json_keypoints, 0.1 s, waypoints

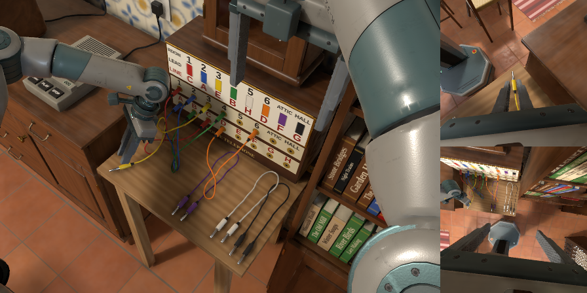R 529 -60 550, 0 0 -100, 6 -100 0, 128. L 506 363 53, -41 20 -89, 44 90 0, 19. Base. Camera 183 -230 917, 48 37 -79, 64 -77 3
{"right": {"points": [529.2, -59.6, 669.8, 525.0, 13.8, 549.5, 533.2, -134.0, 550.1]}, "left": {"points": [554.9, 339.3, 160.4, 514.8, 380.6, 53.3, 497.4, 345.2, 53.4]}, "base": [0.0, 0.0, 0.000]}

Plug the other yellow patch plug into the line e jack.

{"right": {"points": [528.9, -59.7, 670.1, 525.4, 13.8, 549.8, 533.1, -134.0, 550.3]}, "left": {"points": [554.6, 338.2, 128.3, 515.2, 380.4, 21.3, 497.0, 345.4, 21.4]}, "base": [-0.1, 0.0, 0.000]}
